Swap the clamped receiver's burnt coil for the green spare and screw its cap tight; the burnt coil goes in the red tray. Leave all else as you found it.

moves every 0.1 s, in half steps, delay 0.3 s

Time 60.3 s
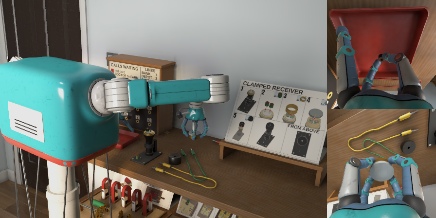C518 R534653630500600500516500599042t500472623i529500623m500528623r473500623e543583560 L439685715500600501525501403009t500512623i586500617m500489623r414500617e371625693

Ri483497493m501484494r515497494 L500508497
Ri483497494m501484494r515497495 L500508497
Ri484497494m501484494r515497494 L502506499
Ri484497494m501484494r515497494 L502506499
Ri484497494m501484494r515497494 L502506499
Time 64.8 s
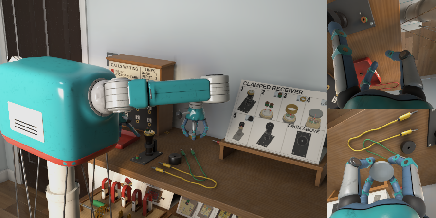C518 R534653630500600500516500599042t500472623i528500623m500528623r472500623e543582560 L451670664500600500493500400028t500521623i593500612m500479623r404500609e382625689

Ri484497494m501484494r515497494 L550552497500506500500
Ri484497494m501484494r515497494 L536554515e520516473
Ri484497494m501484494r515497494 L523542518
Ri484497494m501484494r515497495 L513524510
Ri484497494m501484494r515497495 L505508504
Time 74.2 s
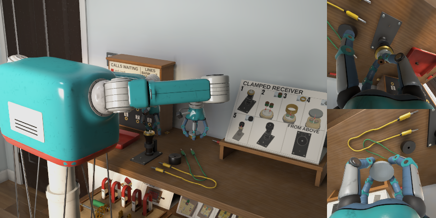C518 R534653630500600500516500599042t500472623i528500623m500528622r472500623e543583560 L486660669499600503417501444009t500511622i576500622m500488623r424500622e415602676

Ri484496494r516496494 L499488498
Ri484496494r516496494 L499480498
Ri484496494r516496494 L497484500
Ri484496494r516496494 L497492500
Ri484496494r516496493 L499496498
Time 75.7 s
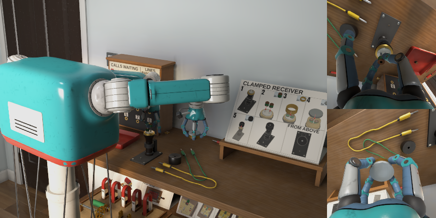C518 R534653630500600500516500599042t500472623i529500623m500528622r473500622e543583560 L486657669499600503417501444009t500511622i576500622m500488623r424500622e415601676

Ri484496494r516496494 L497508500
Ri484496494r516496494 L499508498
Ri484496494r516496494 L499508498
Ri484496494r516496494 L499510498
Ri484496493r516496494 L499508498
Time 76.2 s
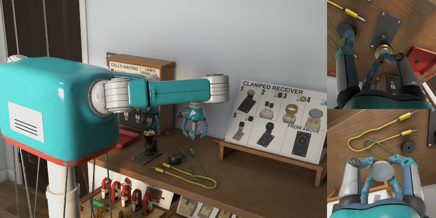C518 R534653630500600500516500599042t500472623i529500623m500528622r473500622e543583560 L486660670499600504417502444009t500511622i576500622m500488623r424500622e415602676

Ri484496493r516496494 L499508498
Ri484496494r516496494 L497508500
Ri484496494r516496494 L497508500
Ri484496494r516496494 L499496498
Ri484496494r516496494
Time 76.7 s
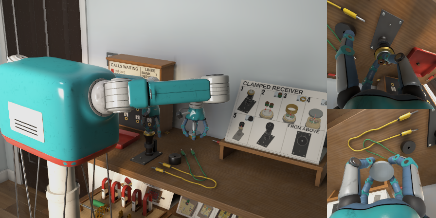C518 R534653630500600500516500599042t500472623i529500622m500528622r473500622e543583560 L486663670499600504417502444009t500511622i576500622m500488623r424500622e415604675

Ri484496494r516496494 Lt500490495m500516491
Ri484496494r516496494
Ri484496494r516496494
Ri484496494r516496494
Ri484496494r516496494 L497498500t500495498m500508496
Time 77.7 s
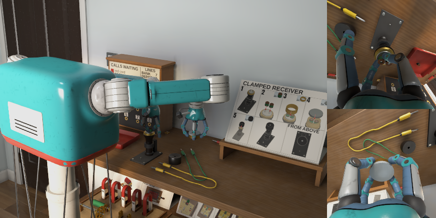C518 R534653630500600500516500599042t500472623i529500622m500528622r473500622e543583560 L486663670499600504417502444010t500511623i576500622m500488623r424500622e415604675

Ri484496494r516496494 Lt500508500i512500493m500492500r488500493
Ri484496494r516496494 Lt500508501i514500491r484500490
Ri484496494r516496494 Lt500506501i513500491m500498500r489500493
Ri484496494r516496494 Lt500502501i510500493r490500493
Ri484496494r516496494 Lt500499500i507500495r494500495
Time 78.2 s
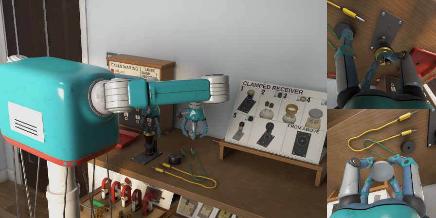C518 R534653630500600500516500599042t500472623i529500622m500528622r473500622e543583560 L485663670499600504417502444023t500518622i581500620m500481623r420500620e415604675

Ri484495494r516495494 Lt500498500
Ri484495494r516495494 L499486498t500498500
Ri484495494r516495494 L499470498i501500499r498500499
Rt500512496i484495494r516495494 L486458508502500496500t500509500m500491500
Ri484495494r516495494 L462454523510500490500t500516500m500484500
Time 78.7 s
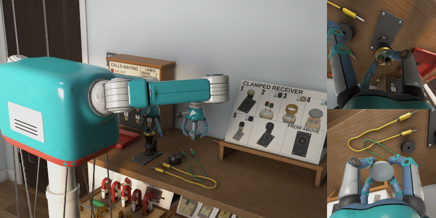C518 R534653630500600500516500599042t500472623i529500622m500528622r473500622e543583560 L485663670499600504417502444030t500522623i595500609m500479623r405500610e415604675

R489496506500498500500i484495494r516495494 L435462540516500485500t500514500
R474498519500494500500i484495494r516495494 L418476551518500481500r499500499
R455498536500488500500i484495494r516495494 L411484554520500480500e395506570
R437498549500484500500i484495494r516495494 L411488554520500480500
R426500558500482500500i484495494r516495494 L411488554520502480500
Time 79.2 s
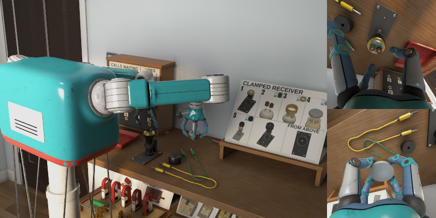C518 R534653630500600500516500599042t500473623i529500622m500528622r473500622e543583560 L478654675506599512417511445053t500534623i595500610m500467623r405500610e405600686

R424500562502482499500i484495494r516495494 L411486554522502479500
R425500560502480499500i484495494r516495494 L411486554522500479500
R424500559500480500500i484495494r516495494 L411486554520500480500
R424500559500482500500i484495494r516495494 L412488556520500480500e374498509
R425500560500482500500i484495494r516495494 L412488556522500479500
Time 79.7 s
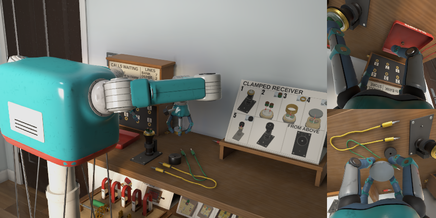C518 R519654642500600500503500600042t500473623i529500622m500528622r473500622e537585576 L456651690523593529421535449060t500537623i595500610m500463623r405500610e374599702

R425500560500480500500i484495494r516495494 L423488547518500481500
R424500559501480502500i484495494r516495494 L445490533513500488500
R435506550503484500500i484495494r516495494 L469494518508500494500
R453512537502492499500i484495494r516495494 L488496507503500498500
R473518520500498500500i484495494r516495494
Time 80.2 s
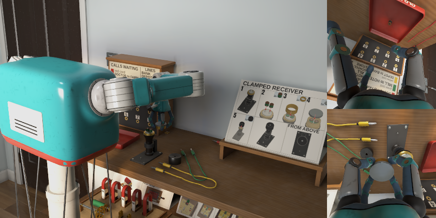C518 R498655660500600499484501599042t500473623i529500622m500528622r473500622e524588596 L432647706540579547431560459060t500537623i595500610m500463623r405500610e341597703

R488522507i484495494r516495494
R497522500i484495494r516495494
R500518497i484495494r516495494
R499510498i484495494m500487496r516495494
R499502498i484495495r516495495
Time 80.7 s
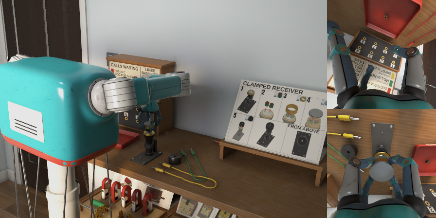C518 R485659670500600500475500597042t500473623i529500622m500528622r473500622e513592605 L427646709544574550433565462060t500537623i595500610m500463623r405500610e335596702

Ri484495495r516495495
Ri484495494r516495494
Ri484495494r516495494
R499498498i484495494r516495494
Ri484495494r516495494
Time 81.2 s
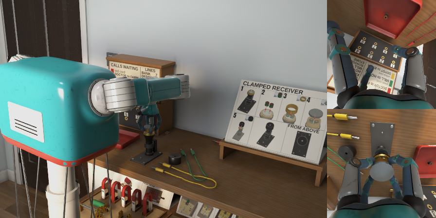C518 R485663670500600500475500597043t500473623i529500622m500529622r473500623e513594605 L427646709544575550433564462060t500537623i595500610m500463623r405500610e335596702

R499502498500498500500i484495494r516495494
R499506498i484495495r516495494
R499508498i484495495r516495494
R499508498i484495494r516495494
R499506498t500511496i484495494r516495493
R500494500i484495494r516495493
Ri484495494r516495494
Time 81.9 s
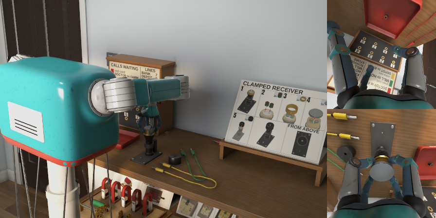C518 R485665670500600500474500597043t500473623i529500622m500529622r473500623e513595605 L427646709544575551433564462060t500537623i595500610m500463623r405500610e335596702

Rt500512496i484495494r515495494
Ri484495494r515495494
Ri484495494r515495494
Ri484495494r515495494
Rt500506498i492498498m500493498r508498498
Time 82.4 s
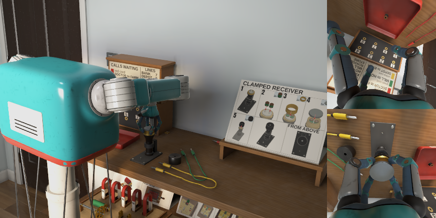C518 R485665670500600500474500597043t500473623i529500622m500529622r473500622e513595605 L427646709544575550433564462060t500537623i595500610m500463623r405500610e335596702

Rt500501500i499500500m500499500r501500500
Rt500499500i501500500m500502500r499500500
Rt500497500i502500500m500503500r497500500
Rt500497500i503500500m500504500r496500500
Rt500491500i508500500m500508500r492500500
Rt500490500i510500500m500508500r490500500
Ri507500500m500507500
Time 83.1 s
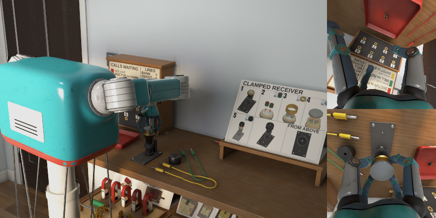C518 R485665670500600500474500597048t500470623i532500623m500531623r471500623e513595605 L427646709544575550433564462060t500537623i595500610m500463623r405500610e335596702

hold
Rr497500500
hold
hold
R499486498t500498499i503500500m500503500r497500500
R498466497502502499500r498500500
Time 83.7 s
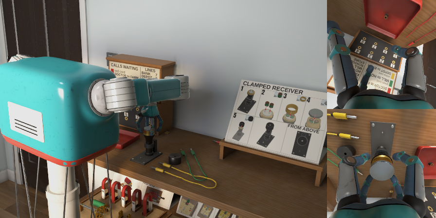C518 R485664670500600500474500597067t500459623i540500623m500540623r460500623e513595605 L427646709544575550433564462060t500537623i595500610m500463623r405500610e335596702

R507456492502506499500t500495500i505500500m500505500r495500500
R522458486500514500500
R535470479500524500500
R545486474500530500500
R550496470498532501500
R552496469498534501500
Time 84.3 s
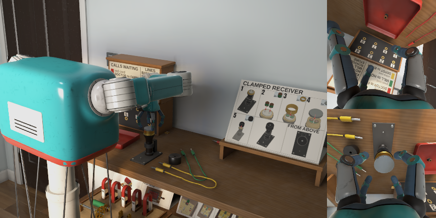C518 R487657669500600500479500598075t500455623i544500623m500544623r456500623e516590604 L427646709544575550433564462060t500537623i595500610m500463623r405500610e335596702

R552504469500530500500
R553520471500524500500
R555540469500516500500
R555556469
R547570473
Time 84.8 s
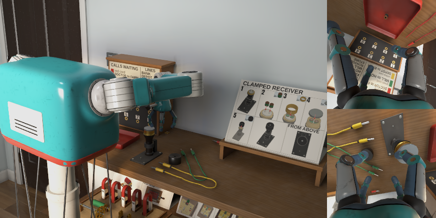C518 R500655662500600500507500600077t500454623i545500623m500545623r455500623e525589594 L427646709544575550433564462060t500537623i595500610m500463623r405500610e335596702

R533580481
R519574488
R506552495
R499528498
R497512500
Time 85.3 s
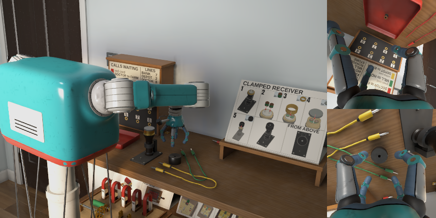C518 R514673655500600500516500599077t500454623i545500623m500545623r455500623e530597587 L427646709544575550433564462060t500537623i595500610m500463623r405500610e335596702

hold
hold
hold
hold
R499510498t500502500i496500500m500496500r504500500
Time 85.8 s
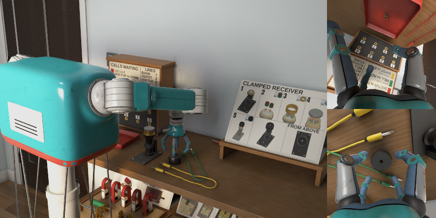C518 R515682654500600500516500599077t500454623i545500623m500545623r455500623e528602587 L427646709544575550433564462060t500537623i595500610m500463623r405500610e335596702

R500524497t500508499i488500499m500488499r512500499
R500534497499502498500t500502500i497500500m500497500r503500500
R500534497t500513498i483500497m500483497r517500497
R499530498t500500501i503500501m500503501r497500501
R499522498
Rt500495500i508500501m500508501r493500501
R499500498t500498500i504500500m500504500
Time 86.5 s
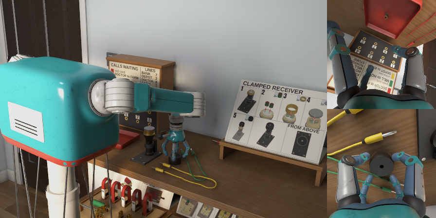C518 R516689654501600500517500599064t500460623i537500623m500537622r463500622e526606588 L427646709544575550433564462060t500537623i595500610m500463623r405500610e335596702

Rt500505500i495500500m500495500r505500500
Rt500505500i495500500m500495500r505500500
Rt500505500i495500500m500495500r505500500
Rt500505500i495500500m500495500r505500500
Rt500505499i494500499m500494499r506500499
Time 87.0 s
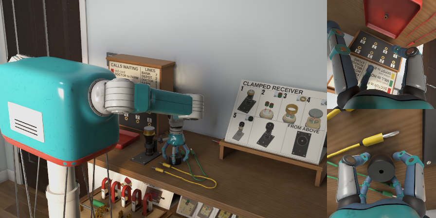C518 R515692654501600500517500599067t500460623i541500623m500541623r459500623e525608589 L427646709544575550433564462060t500537623i595500610m500463623r405500610e335596702

Rt500514496i481500494m500481494r519500494
Rt500522491i469500487m500469487r531500487
Rt500522491m500469487r531500487
Rt500519493i473500489m500472489r527500489
Rt500517494i475500491m500474491r525500491
Ri476500492m500476492r524500492
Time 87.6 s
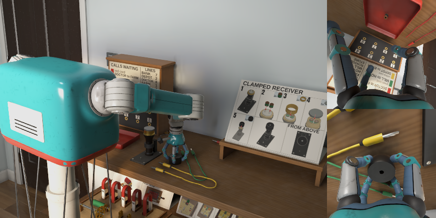C518 R515692654501600500517500599053t500467623i533500623m500534622r466500622e525608589 L427646709544575550433564462060t500537623i595500610m500463623r405500610e335596702

R499494498t500515495i478500492m500477492r523500492
R499476498r522500492
R500454500r522500493
R498428501i479500493
R493412500
R482406506
R468408514
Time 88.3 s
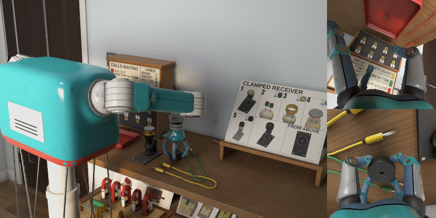C518 R515685654501600500517500599054t500467622i533500623m500534622r466500623e527605588 L427646709544575550433564462060t500537623i595500610m500463623r405500610e335596702

R460412520
R457416522500498500500
R455428521500494500500
R454444522500488500500
R451468524500478500500
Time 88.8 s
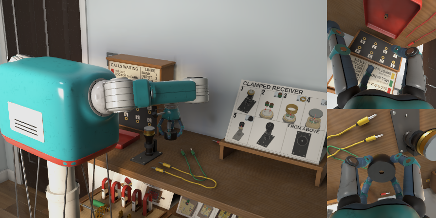C518 R508661658501600500517500599054t500467622i533500623m500534622r466500623e529592589 L427646709544575551433564462060t500537623i595500610m500463623r405500610e335596702

R449488525501470502500
R449496525501468502500
R449498525500466500500
R449502525500468500500
R454506522501472502500
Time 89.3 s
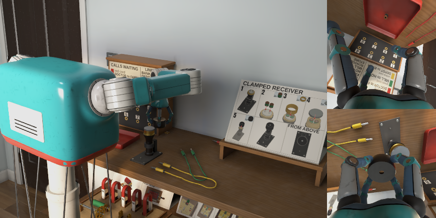C518 R495651665500600500498500600054t500467622i533500623m500534622r466500623e523587597 L427646709544575550433564462060t500537623i595500610m500463623r405500610e335596702

R472512513503482500500
R492516503
R499510498500500500500
hold
hold
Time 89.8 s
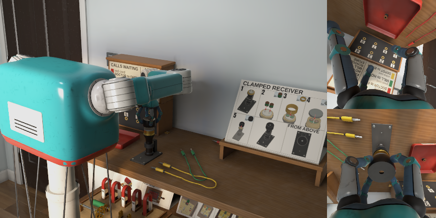C518 R485654670500600501474499597054t500467622i533500623m500534622r466500623e515589605 L427646709544575550433564462060t500537623i595500610m500463623r405500610e335596702

hold
R500498497
hold
R499500498499500498500
R499504498
R499506498
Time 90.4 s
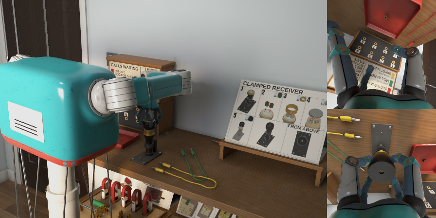C518 R485655670500600501474499597054t500467622i533500623m500534622r466500623e514589605 L427646709544575550433564462060t500537623i595500610m500463623r405500610e335596702

R499508498
R499508498
R499508498
R499508498
R499508498
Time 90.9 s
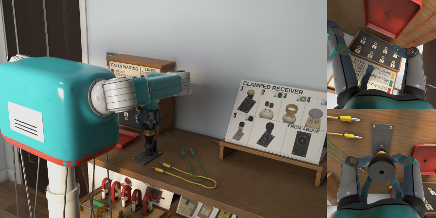C518 R485657670500600500474500597054t500467622i533500623m500534622r466500623e514590605 L427646709544575550433564462060t500537623i595500610m500463623r405500610e335596702

R499506498
R499506498
R499506498
R499508498
R499508498
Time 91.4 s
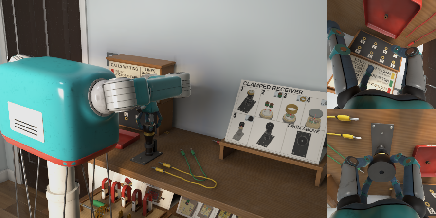C518 R485660670500600500474500597054t500467622i533500623m500534622r466500623e514592605 L427646709544575550433564462060t500537623i595500610m500463623r405500610e335596702

R499508498
R499506498
R500504497
hold
R499498498i479501492r522501492
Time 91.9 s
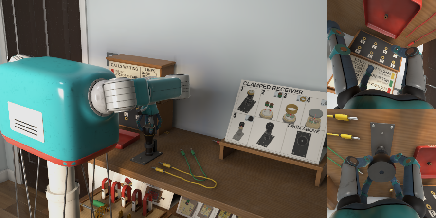C518 R485663670500600500474500597054t500467622i533500623m500534622r466500623e513594605 L427646709544575550433564462060t500537623i595500610m500463623r405500610e335596702

Ri479501493r522501493
R499498498i479501492r522501492
Ri479501493r522501493
Ri479501492r522501492
Ri479501492r522501492
R499498498500522500500i478501492r522501492
R499498498498570501500i478501492r522501492
R499498498498606501500i478501492r522501492
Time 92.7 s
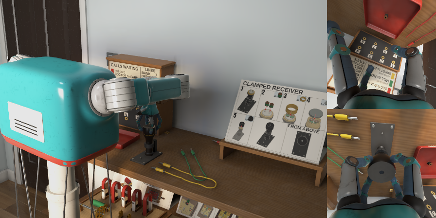C518 R485663670500600500474500597054t500467622i533500623m500534622r466500623e513594605 L427646709544575550433564462060t500537623i595500610m500463623r405500610e335596702

R499498498500616500500i478501492r522501492
R499498498500618500500i478501492r522501492
R500498500498618501500i478501492r522501492
R502498499498618501500i478501492r522501492
R502498499498618501500i478502492r522502492
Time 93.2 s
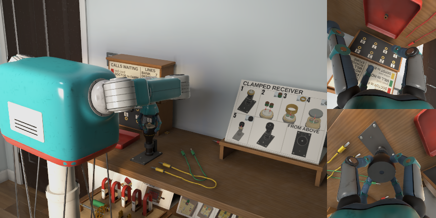C518 R485663670500600500551500586054t500467622i533500623m500534622r466500622e513594605 L427646709544575550433564462060t500537623i595500610m500463623r405500610e335596702

R502498499498618501500i478502492r522502492
R502498499498618501500t500516495i478502492r522502492
R502498499499620498500i478502492r523502492
R502498499499620498500i478502492r523502492
R502500499498618501500i478502493r522502492
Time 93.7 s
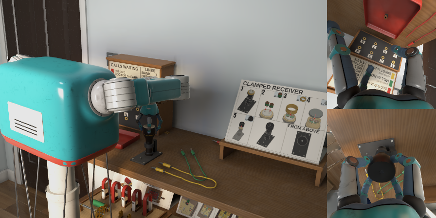C518 R485663670500600500600500492054t500467623i533500622m500534622r466500622e513594605 L427646709544575550433564462060t500537623i595500610m500463623r405500610e335596702

R502500499498618501500i478501493r522501492
R500498497498618501500i479501493r522501492
R500500497498618501500i479501493r522501492
R500500497497618500500i479501493r522501493e499512498
R500500497497620500500t500515495i479501493r522501492
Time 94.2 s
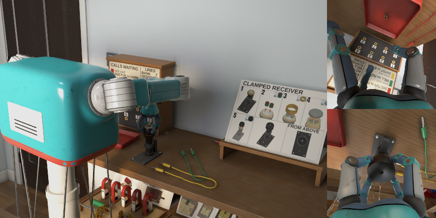C518 R485663670500600500535500407054t500467623i533500622m500534622r466500623e513595605 L427646709544575551433564462060t500537623i595500610m500463623r405500610e335596702

R500500497498618501500i479501493r522501492
R500500497500618500500i479501493r522501492
R500500497498618501500i479501493m499477492r523501492
R500500497498618501500t500516495i479501493m499477492r523501492
R500500497498596501500t500509498i488501497m500487497r513501497
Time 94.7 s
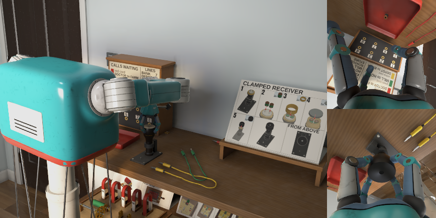C518 R485663670500600500431500427054t500467623i533500622m500534622r466500623e513597605 L427646709544575550433564462060t500537623i595500610m500463623r405500610e335596702

R500500497498550501500t500501500i499500500m500498500r501500500
R500500497500514500500t500498500i501500500m500501500r499500500
Rt500497500i502500500m500502500r498500500
Rt500496500i503500500m500503500r497500500
Rt500496500i505500500m500504500r496500500
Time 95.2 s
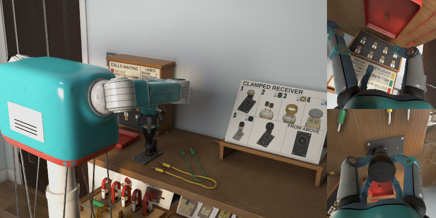C518 R485663670500600500400500497056t500466623i534500623m500535623r465500623e513598604 L427646709544575550433564462060t500537623i595500610m500463623r405500610e335596702

Rt500496500m500504500r496500500
hold
Rm500501500
hold
R499496498500478500500
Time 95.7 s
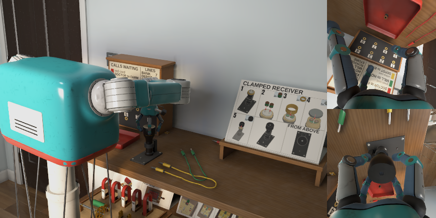C518 R485663670500600500400500497067t500460623i539500623m500540623r460500623e513598604 L427646709544575550433564462060t500537623i595500610m500463623r405500610e335596702

R499496498500430500500
R497498500502396499500
R497498500502384499500
R499496498502382499500
R499496498503382500500
R499496498501382502500
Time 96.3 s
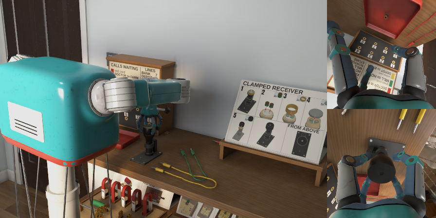C518 R485664670500600500412500453067t500460623i540500623m500540623r459500623e513597604 L427646709544575550433564462060t500537623i595500610m500463623r405500610e335596702

R499496498502382499500
R497498500502382499500
R499498498502382499500
R499498498503384500500
R499496498501384502500
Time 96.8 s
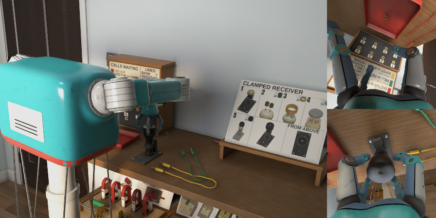C518 R485663670500600500493500400067t500460623i540500623m500540623r459500623e513596605 L427646709544575550433564462060t500537623i595500610m500463623r405500610e335596702

R499496498502382499500
R499498498502382499500
R500498500502382499500
R500496500503382500500
R499496498503382500500
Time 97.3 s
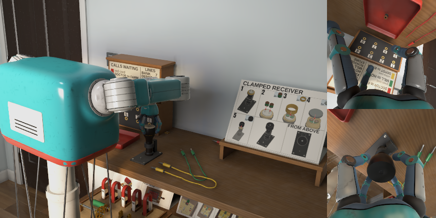C518 R485663670500600500586500449067t500460623i540500623m500540623r459500623e513595605 L427646709544575550433564462060t500537623i595500610m500463623r405500610e335596702

R499498498502382499500
R499498498502382499500
R499496498500382500500
R500496497500382500500t500504500i496500500m500495500r505500500
R499498498502382499500
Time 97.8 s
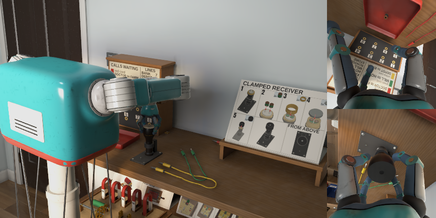C518 R485663670500600500583500556067t500460623i540500623m500540623r459500623e513594605 L427646709544575550433564462060t500537623i595500610m500463623r405500610e335596702

R499498498502406499500t500504500i496500500
R499498498500452500500t500504500i496500500m500495500r505500500
Rt500502500m500497500
Rt500510497i484500496m500484496r516500496
Rt500521493i469500488m500470488r529500488
